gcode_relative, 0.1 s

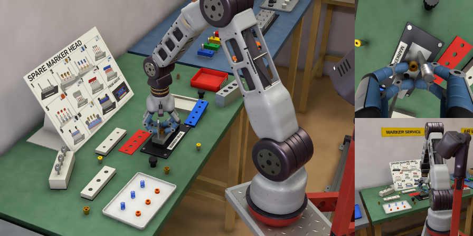R 469 -440 45, -1 1 -100, 94 -34 -1, 16, tips 18 -16 130, 18 16 131, -18 9 128, -18 -9 128. Base. Camera 1003 909 1078, -33 -76 -56, -91 41 0

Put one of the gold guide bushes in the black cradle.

G91 G1 X-0.4 Y0.2 Z10.1 A0.0 B0.0 C-0.6 S25.6
M100 (thumb) 0.0 -2.7 0.3
M100 (index) 0.0 2.1 -0.5
M100 (middle) 0.0 4.0 1.0
M100 (ring) 0.0 -4.0 1.0
